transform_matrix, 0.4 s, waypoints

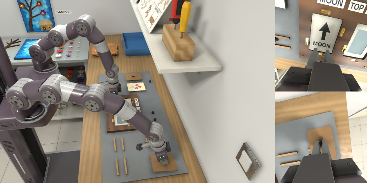R 643 -381 838, 30 -2 -95, -3 -100 1, 11. L 439 61 856, 1 2 -100, 0 -100 -2, 28. Base. Camera 398 -914 1709, 15 77 -62, 99 -16 3
right matrix: 0.954 -0.026 0.300 0.643 -0.022 -1.000 -0.017 -0.381 0.300 0.010 -0.954 0.838; gripper: 0.011
left matrix: 1.000 0.002 0.010 0.439 0.002 -1.000 0.023 0.061 0.010 -0.023 -1.000 0.856; gripper: 0.028
base: 0.000 0.000 0.000

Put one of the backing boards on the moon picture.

right matrix: 0.953 -0.026 0.301 0.643 -0.022 -1.000 -0.018 -0.381 0.301 0.010 -0.954 0.837; gripper: 0.007
left matrix: 1.000 0.002 0.008 0.430 0.002 -1.000 0.023 0.062 0.008 -0.023 -1.000 0.856; gripper: 0.094
